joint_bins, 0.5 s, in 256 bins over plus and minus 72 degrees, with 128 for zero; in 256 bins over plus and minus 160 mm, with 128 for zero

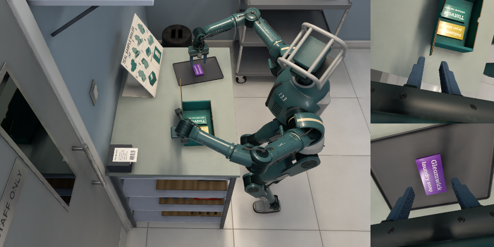R joints 113 60 -122 84 -77 80 -87, 497 -405 74, 1 0 -100, 96 29 1, 69. L joints 116 40 -108 68 -48 83 -60, 560 212 228, 3 -45 -89, -100 -8 1, 28. Torso joints 347. Base. Camera 517 1005 1438, 3 -58 -82, -100 -3 -1

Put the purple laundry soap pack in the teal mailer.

119 127 127 129 125 119 131 161 128 128 128 128 128 128 128 65 128 128 128 128
